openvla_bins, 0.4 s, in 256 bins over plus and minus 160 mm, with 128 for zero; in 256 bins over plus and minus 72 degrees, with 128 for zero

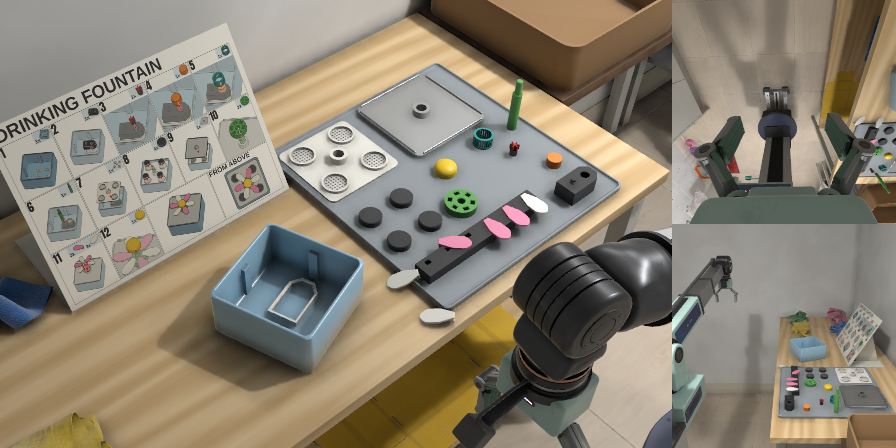R 188 217 898, 0 69 73, -65 -55 52, 96. Base. Camera 1109, 0 -69 -72

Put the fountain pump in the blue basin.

128 128 128 128 128 128 255 62 128 128
